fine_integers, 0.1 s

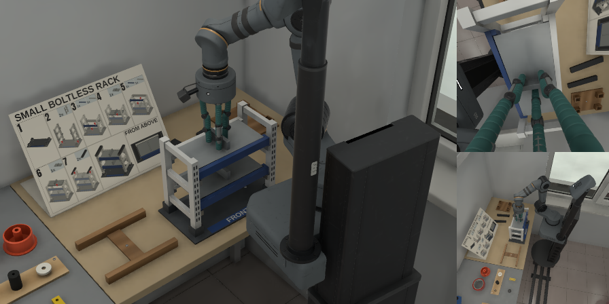R 379 120 219, -1 0 -100, 79 61 -1, 34. Base. Camera -937 861 1311, 69 -40 -60, -51 -86 -1
37914,12027,21906,-13806,-28069,31,3393,0,0,0

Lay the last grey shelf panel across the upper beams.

37914,12027,23606,-13809,-28061,29,5794,0,-3,0
